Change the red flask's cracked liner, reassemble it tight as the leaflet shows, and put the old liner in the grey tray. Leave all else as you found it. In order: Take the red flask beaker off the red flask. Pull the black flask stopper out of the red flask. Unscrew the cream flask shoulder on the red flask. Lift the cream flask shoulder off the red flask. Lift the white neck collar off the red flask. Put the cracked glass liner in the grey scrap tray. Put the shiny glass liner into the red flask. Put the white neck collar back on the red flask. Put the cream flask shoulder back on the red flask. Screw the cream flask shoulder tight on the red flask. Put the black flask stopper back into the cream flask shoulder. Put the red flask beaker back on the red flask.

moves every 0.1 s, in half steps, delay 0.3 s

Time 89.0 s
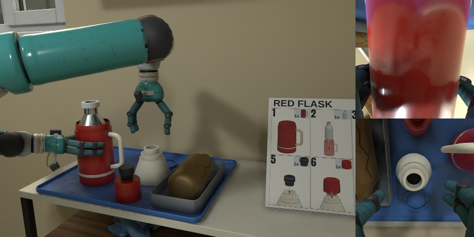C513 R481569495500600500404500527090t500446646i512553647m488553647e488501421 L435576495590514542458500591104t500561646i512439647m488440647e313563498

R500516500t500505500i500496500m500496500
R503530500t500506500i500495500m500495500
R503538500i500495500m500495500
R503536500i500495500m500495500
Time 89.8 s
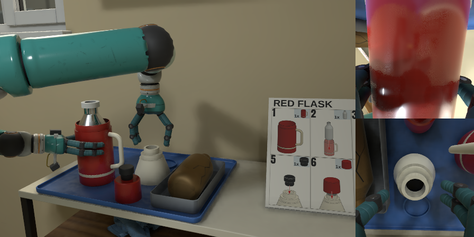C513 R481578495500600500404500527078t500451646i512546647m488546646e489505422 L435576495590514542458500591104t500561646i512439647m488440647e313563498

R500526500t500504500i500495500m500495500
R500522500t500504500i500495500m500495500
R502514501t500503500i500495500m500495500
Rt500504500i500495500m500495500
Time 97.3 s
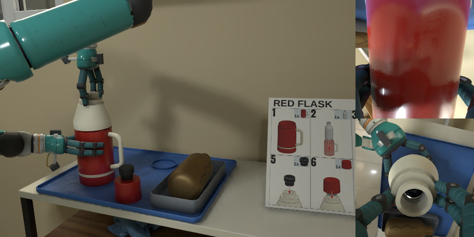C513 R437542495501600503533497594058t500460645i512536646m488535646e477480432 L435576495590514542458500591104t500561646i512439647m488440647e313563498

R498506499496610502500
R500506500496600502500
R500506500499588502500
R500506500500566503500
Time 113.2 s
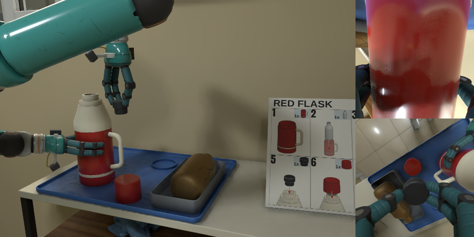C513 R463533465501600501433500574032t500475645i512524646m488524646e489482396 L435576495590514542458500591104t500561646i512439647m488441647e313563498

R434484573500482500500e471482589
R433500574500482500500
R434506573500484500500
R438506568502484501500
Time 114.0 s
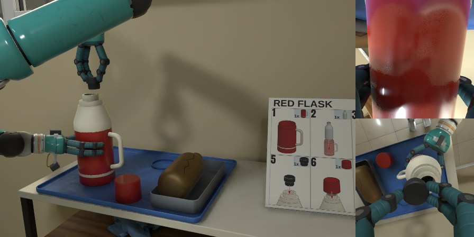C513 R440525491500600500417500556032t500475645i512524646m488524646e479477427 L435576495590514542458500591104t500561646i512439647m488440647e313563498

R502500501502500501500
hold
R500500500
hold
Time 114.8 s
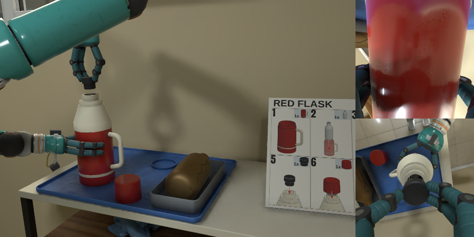C513 R437525495500600500416500554032t500475645i512524646m488524646e476477432 L435576495590514542458500591104t500561646i512439647m488440647e313563498

R503526500502500504500
R503524500e505504494
R500524500
R499522502t500534484i500469487m500470487
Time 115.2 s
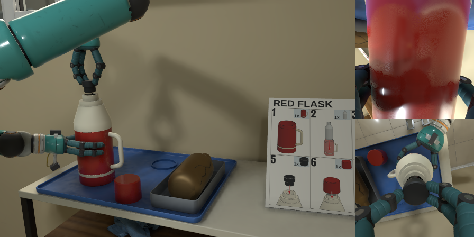C513 R437528495499600502416498554032t500475645i512524646m488524646e477478432 L435576495590514542458500591104t500561646i512439647m488440647e313563498

R500522500
R500520500
R500520500
R500526500
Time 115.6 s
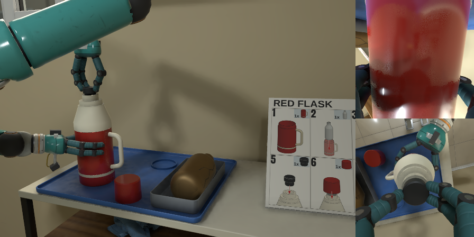C513 R437533495498600502416498554032t500475645i512524646m488524646e477480431 L435576495590514542458500591104t500561646i512439647m488440647e313563498

R502528501t500536482i500471489m500472489
R503524500
R503516500
R502508501
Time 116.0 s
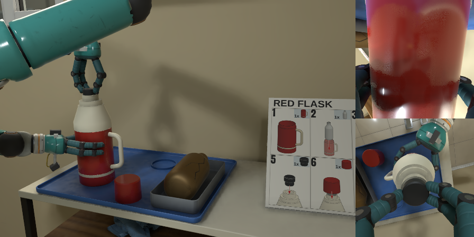C513 R437534495498600503416497554032t500475645i512524646m488524646e478481431 L435576495590514542458500591104t500561646i512439647m488441647e313563498

R502502501
R500496500
R500494500
R500492500
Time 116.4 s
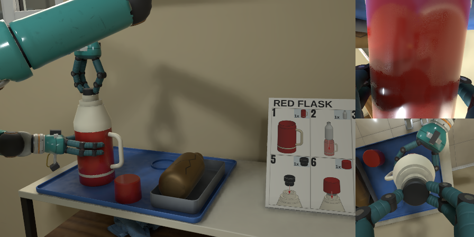C513 R437534495498600502416498554032t500476644i512524646m488524646e478481432 L435576495590514542458500591104t500561646i512439647m488441647e313563498

hold
R500492500
hold
hold
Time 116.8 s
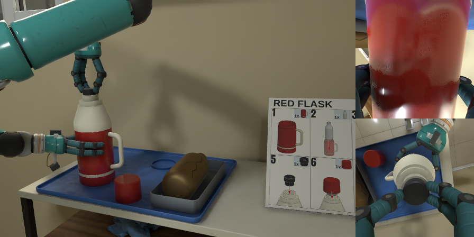C513 R437534495498600502416498554032t500476644i512525646m488525646e478481431 L435576495590514542458500591104t500561646i512439647m488440647e313563498

hold
hold
hold
Rt500534484i500472489m500472489
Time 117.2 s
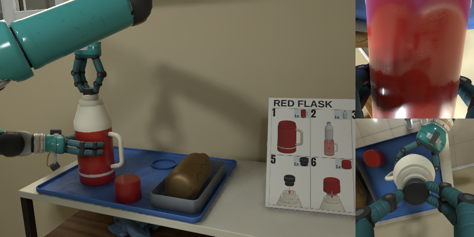C513 R437533495498600502416498554032t500476644i512525646m488525646e478481431 L435576496590514542458500591104t500561646i512439647m488440647e313563498

R500498500t500517494i500486496m500486496
R500500500t500499500i500500501m500500501
R500500500t500499500i500502500m500502500
Rt500498500i500503500m500503500
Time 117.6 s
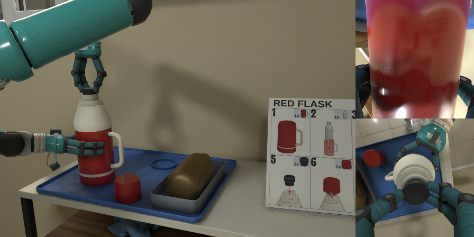C513 R437534495498600502416497554033t500475645i512525646m488525646e478481431 L435576496590514542458500591104t500561646i512439647m488440647e313563498

Rt500497499i500503499m500503499
R500498500t500491500i500509499m500509499
R501480498t500483501i500516500m500516500
R507462492500496500500t500477501i500523500m500522500
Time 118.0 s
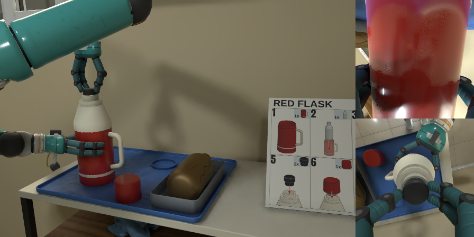C513 R437533495498600502416497554039t500472645i512528647m488528647e478480431 L435576496590514542458500591104t500561646i512439647m488440647e313563498

R525466474501484498500t500479500i500521500m500521500
R545482451501470498500
R554496441500462500500e533502434
R556502438498462499500e532504430
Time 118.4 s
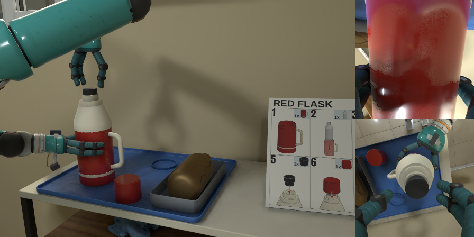C513 R438528494498600502415498552075t500453646i512546647m488545647e477479431 L435576496590514542458500591104t500561646i512439647m488440647e313563498

R555506442498462499500e529508430
R555510442498462499500t500499500
R552518442500462497500
R551532444500462497500
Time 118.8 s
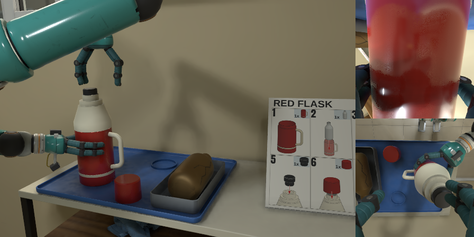C513 R450527479499600502403498524094t500444645i512555647m488555647e485480414 L435576496590514542458500591104t500561646i512439647m488440647e313563498

R546554450500462500500
R539576457500466500500
R528594471498472499500
R516604485498478499500
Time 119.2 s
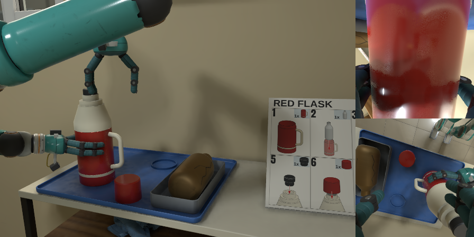C513 R461534467499600501400499496095t500443645i512555647m488555647e490484399 L435576496590514542458500591104t500561646i512439647m488441647e313563498

R508608494500484500500e506522500
R505608497500486500500
R503608497501488498500
R503604497501488498500
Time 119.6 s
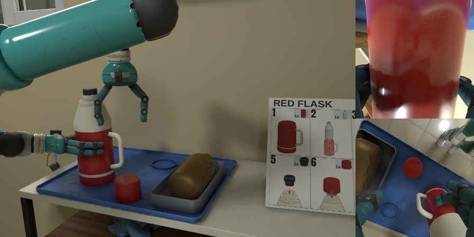C513 R465556463500600500402500478095t500443645i512555647m488555646e492490394 L435576496590514542458500591104t500561646i512439647m488441647e313563498

R501580498502490501500
R501554498502494501500
R500526500
R500508500
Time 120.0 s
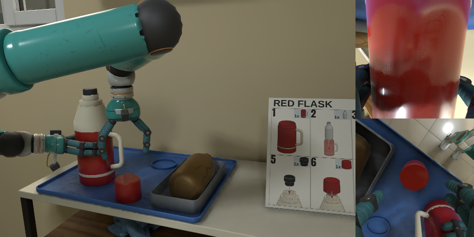C513 R466577462500600500405500470095t500443645i512555647m488555646e493496397 L435576496590514542458500591104t500561646i512439647m488441647e313563498

hold
hold
R500518500t500506500i500495500m500495500
R502536501
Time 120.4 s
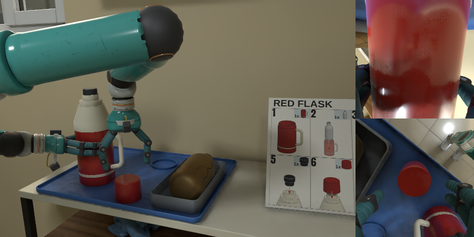C513 R466581462500600501405500468095t500443645i512555647m488555646e494498397 L435576495590514542458500591104t500561646i512439647m488440647e313563498

R503542500i500495500m500495500
R503538500i500495500m500495500
R500536500i500495500m500495500
R500534500t500502500i500495500m500495500
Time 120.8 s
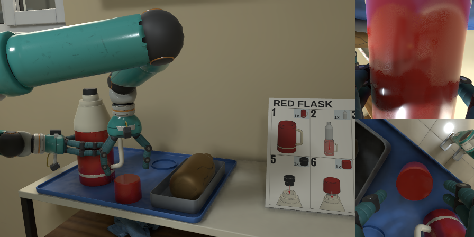C513 R466586462500600501405500468086t500449645i512551647m488551646e494500399 L435576495590514542458500591104t500561646i512439647m488441647e313563498

R500532500t500503500i500495500m500495500e500508513
R500532500t500504500i500495500m500495500
R500530500t500504500i500495500m500495500
R500526500t500504500i500495500m500495500
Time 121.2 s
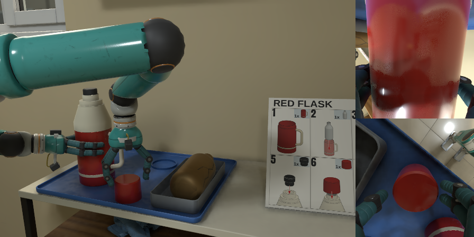C513 R466594462500600500405500468078t500450645i512546647m488546646e494503401 L435576495590514542458500591104t500561646i512439647m488441647e313563498

R500516500t500503500i500495500m500495500
Rt500504500i500495500m500495500
Rt500507500
Rt500523497i500484498m500484498
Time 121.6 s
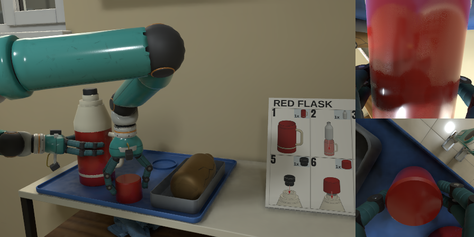C513 R466599462500600501405500468070t500454645i512541647m488540646e494505403 L435576495590514542458500591104t500561646i512439647m488441647e313563498

Rt500537491i500473494m500473494
Rt500541488i500469492m500469492
Rt500541487i500467491m500467491
hold
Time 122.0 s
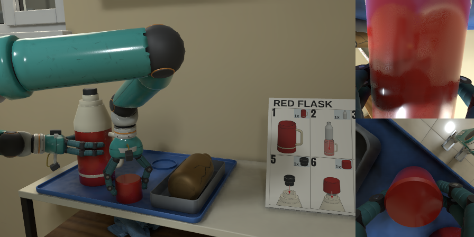C513 R466599462500600501405500468066t500457645i512540647m488539646e494505402 L435576495590514542458500591104t500561646i512439647m488441647e313563498

hold
hold
hold
hold
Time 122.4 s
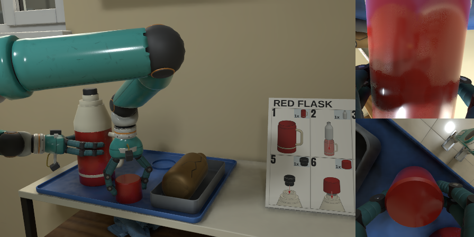C513 R466599462500600501405500468065t500457645i512540646m488539646e494505402 L435576495590514542458500591104t500561646i512439647m488440647e313563498

R500480500
R500456500
R499426502500502500500
R499408502500504500500
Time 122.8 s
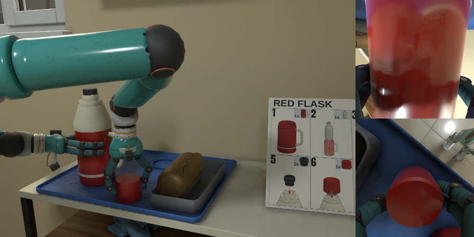C513 R466598462500600501405500468065t500458645i512540646m488539646e494505402 L435576495590514542458500591104t500561646i512439647m488441647e313563498

R499396502500506500500
R499392502498506499500
R499390502497506500500
R499390502499506502500e492464485
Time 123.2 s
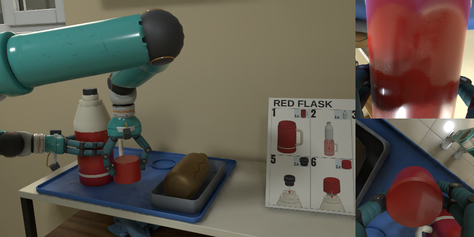C513 R466579462500600501404500471065t500458645i512540646m488539646e494497397 L435576495590514542458500591104t500561646i512439647m488440647e313563498

R500390503500506500500e491464489
R499392502500506500500e491470495
R497392503497508500500e493474502
R495392506497508500500e492470509
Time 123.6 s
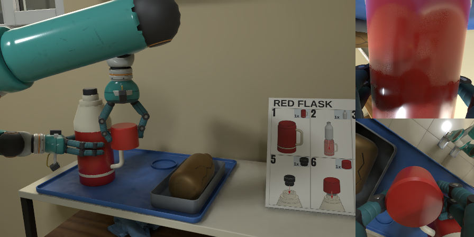C513 R466555462500600501403500476065t500458645i512540646m488539646e492489393 L435576495590514542458500591104t500561646i512439647m488440647e313563498

R484396518500510500500e489472528
R471406530500512500500e488474548
R454428550498514499500
R440450567498516499500
